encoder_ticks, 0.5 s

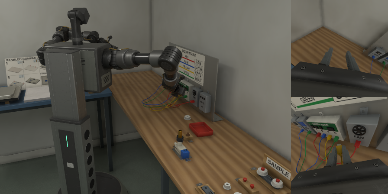R joints 64 118 -117 132 19 -23 -92, 318 -597 959, 81 -19 -55, -30 -95 -12, 17. L joints 106 21 -104 98 -36 -31 -50, 700 16 1140, 77 -42 -47, -48 -88 0, 42. Torso joints 742. Base. Camera -1353 -914 1568, 89 31 -35, 32 -95 -2
2775,3389,721,3546,2266,1789,1002,17,3258,2285,870,3162,1633,1692,1481,42,742,0,0,2048

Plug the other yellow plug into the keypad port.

2779,3414,674,3550,2299,1586,1080,0,3257,2284,870,3162,1634,1692,1481,42,742,0,0,2048
